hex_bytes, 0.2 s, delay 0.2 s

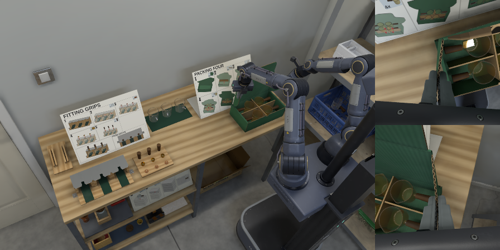R 639 1258 1412, -44 82 37, 65 0 76, 2. L 356 1257 1263, -2 99 14, 99 0 13, 2. Base. Camera 2323, 4 77 64, 100 -5 0

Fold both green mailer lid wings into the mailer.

7C27957FE70588A92BF7B7C286881884F88E690F7A800800800
